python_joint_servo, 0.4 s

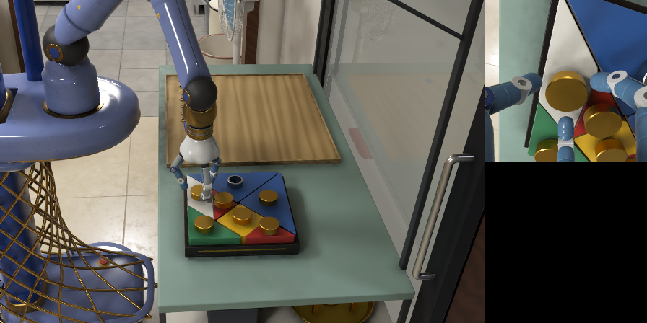R joints 25 36 -24 109 22 39 -46, 379 -306 919, 0 -1 -100, 96 -28 0, 55, tips 0 -35 146, 31 18 147, -31 18 146. Torso joints 584. Base. Camera 311 -1436 1796, 12 81 -58, 99 -11 5
arm.servo_j([0.428, 0.623, -0.421, 1.909, 0.380, 0.682, -0.798])
arm.gripper.move(0.055)
arm.move_thumb(0.000, -0.035, 0.146)
arm.move_index(0.031, 0.018, 0.147)
arm.move_middle(-0.031, 0.018, 0.146)
torso.move(0.584)
base.move(0.000, 0.000, 0.000)

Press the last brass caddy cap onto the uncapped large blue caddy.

arm.servo_j([0.274, 0.502, -0.472, 2.031, 0.347, 0.681, -0.688])
arm.gripper.move(0.067)
arm.move_thumb(0.000, -0.041, 0.146)
arm.move_index(0.036, 0.021, 0.147)
arm.move_middle(-0.036, 0.021, 0.146)
